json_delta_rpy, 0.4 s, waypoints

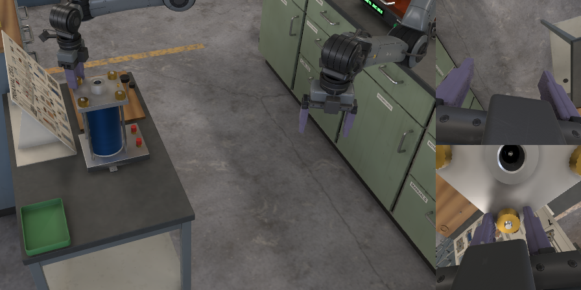R 180 -776 267, 0 0 -100, 100 -7 0, 42. L 461 -55 404, 0 0 -100, 0 -100 0, 94. Base. Camera 1428 -232 1191, -74 -6 -67, -11 99 4

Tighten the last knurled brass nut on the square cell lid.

{"right": {"position": {"x": 0.4, "y": -0.8, "z": 0.0}, "rotation": {"roll": 0.0, "pitch": 0.1, "yaw": -47.3}, "grip": 0.28}, "left": {"position": {"x": 0.1, "y": 0.0, "z": 0.1}}}
